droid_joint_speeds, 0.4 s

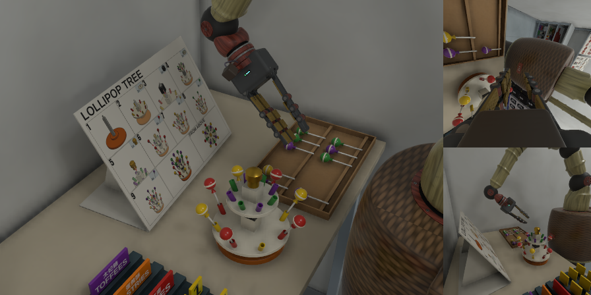R joints 6 30 33 84 -2 84 69, 405 -47 199, -78 4 -62, -61 -30 74, 32. Torso joints 334. Base. Camera -51 712 788, 53 -61 -59, -76 -65 0

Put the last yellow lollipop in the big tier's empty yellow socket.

[-0.02, 0.09, -0.02, -0.09, -0.13, -0.04, -0.66, 0.76, 0.000, 0.000, 0.000, 0.000]
